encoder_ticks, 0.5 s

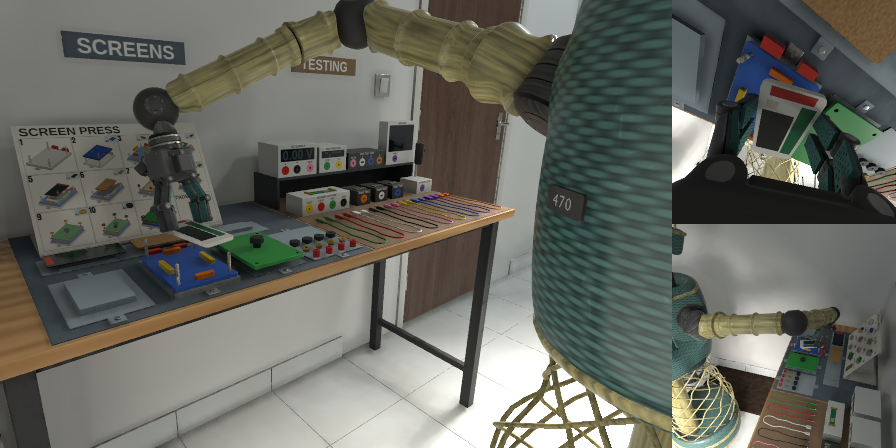R joints 125 57 33 91 -54 -73 54, 704 -474 90, -23 21 -95, -64 -77 -2, 71. Torso joints 621. Base. Camera 487 412 349, -10 -95 -29, -99 10 3
3465,2694,2427,3088,1438,1215,2664,71,621,0,0,2048

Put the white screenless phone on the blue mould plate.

3430,2673,2419,3088,1505,1285,2802,60,622,0,0,2048
